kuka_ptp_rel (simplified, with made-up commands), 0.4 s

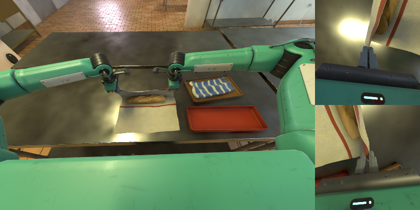R joints 94 32 -104 108 -103 74 -11, 578 -95 100, 22 2 -98, 98 0 22, 8. L joints 85 49 -92 113 -107 80 -23, 573 217 100, 22 0 -98, -98 -2 -22, 2. Torso joints 703. Base. Camera 128 -2 583, 57 -2 -82, -3 -100 0

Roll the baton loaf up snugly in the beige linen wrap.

R: PTP_REL {A1 -1.45, A2 1.08, A3 -6.09, A4 14.57, A5 -20.91, A6 1.09, A7 18.71}
R: GRIP(3.0)
L: PTP_REL {A1 -3.92, A2 4.81, A3 -5.07, A4 15.15, A5 -21.41, A6 -2.22, A7 14.44}
L: GRIP(3.5)
